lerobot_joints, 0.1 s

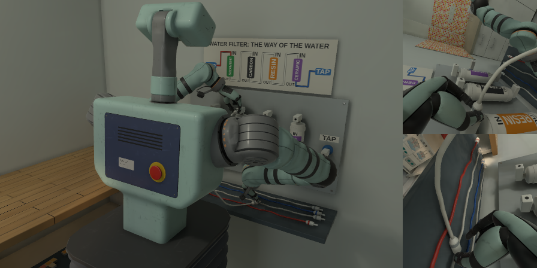R joints 60 35 -82 91 28 -57 47, 531 -66 812, 44 -30 -85, 57 83 0, 15, tips 13 20 104, 13 59 105, 5 36 63. L joints 71 36 -29 89 103 -90 -18, 572 52 1155, 47 -8 -88, 0 100 -9, 2, tips 15 -29 104, 14 -50 105, 6 -38 52. Torso joints 290. Camera -618 -493 1433, 82 49 -28, 52 -86 1
{"right_j1.pos": 59.7, "right_j2.pos": 35.3, "right_j3.pos": -81.9, "right_j4.pos": 90.9, "right_j5.pos": 28.1, "right_j6.pos": -56.9, "right_j7.pos": 47.0, "right_grip.pos": 19, "right_thumb_x.pos": 12.6, "right_thumb_y.pos": 19.5, "right_thumb_z.pos": 104.3, "right_index_x.pos": 13.1, "right_index_y.pos": 58.8, "right_index_z.pos": 104.9, "right_middle_x.pos": 5.2, "right_middle_y.pos": 36.4, "right_middle_z.pos": 62.5, "left_j1.pos": 71.2, "left_j2.pos": 36.3, "left_j3.pos": -29.1, "left_j4.pos": 88.7, "left_j5.pos": 102.7, "left_j6.pos": -89.6, "left_j7.pos": -18.0, "left_grip.pos": 3, "left_thumb_x.pos": 15.4, "left_thumb_y.pos": -28.9, "left_thumb_z.pos": 104.4, "left_index_x.pos": 13.5, "left_index_y.pos": -50.3, "left_index_z.pos": 105.0, "left_middle_x.pos": 5.7, "left_middle_y.pos": -37.6, "left_middle_z.pos": 52.2, "t1.pos": 289.8}

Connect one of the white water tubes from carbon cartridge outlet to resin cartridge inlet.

{"right_j1.pos": 58.8, "right_j2.pos": 34.1, "right_j3.pos": -82.5, "right_j4.pos": 88.5, "right_j5.pos": 26.1, "right_j6.pos": -55.1, "right_j7.pos": 47.2, "right_grip.pos": 19, "right_thumb_x.pos": 12.6, "right_thumb_y.pos": 20.0, "right_thumb_z.pos": 104.3, "right_index_x.pos": 13.1, "right_index_y.pos": 59.3, "right_index_z.pos": 105.9, "right_middle_x.pos": 5.2, "right_middle_y.pos": 37.3, "right_middle_z.pos": 62.7, "left_j1.pos": 71.3, "left_j2.pos": 36.2, "left_j3.pos": -29.1, "left_j4.pos": 88.4, "left_j5.pos": 102.6, "left_j6.pos": -89.6, "left_j7.pos": -18.1, "left_grip.pos": 0, "left_thumb_x.pos": 18.1, "left_thumb_y.pos": -62.8, "left_thumb_z.pos": 85.5, "left_index_x.pos": 19.8, "left_index_y.pos": -17.7, "left_index_z.pos": 85.2, "left_middle_x.pos": 5.7, "left_middle_y.pos": -37.6, "left_middle_z.pos": 52.2, "t1.pos": 289.6}
